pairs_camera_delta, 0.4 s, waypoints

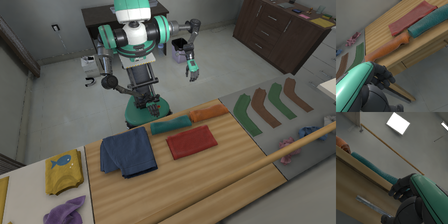R -83 24 1230, 38 91 -15, 18 -23 -96, 42, tips 15 19 124, 21 75 126, 4 76 125, -13 76 122, -28 78 109. L 165 -266 1230, -9 64 77, -44 -71 54, 46, tips 15 -16 125, 21 -77 125, 4 -77 125, -13 -77 121, -27 -80 109. Base. Camera 1738, 1 -61 -80

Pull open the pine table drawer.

R: position x=+2 y=+7 z=+0 rotation rx=-0.2 ry=+0.2 rz=+0.0 grip=-4 thumb thumb_x=+0 thumb_y=+2 thumb_z=+0 index index_x=+0 index_y=-3 index_z=+0 middle middle_x=+0 middle_y=-2 middle_z=+0 ring ring_x=+0 ring_y=-3 ring_z=+0 little little_x=+0 little_y=-3 little_z=+0 | L: position x=+0 y=+0 z=+0 rotation rx=-0.2 ry=+0.0 rz=+0.0 grip=+1 thumb thumb_x=+0 thumb_y=+0 thumb_z=+0 index index_x=+0 index_y=+0 index_z=+0 middle middle_x=+0 middle_y=-1 middle_z=+0 ring ring_x=+0 ring_y=+0 ring_z=+1 little little_x=+0 little_y=+0 little_z=+0 | base forward=+1 left=+0 turn_left=+0.0
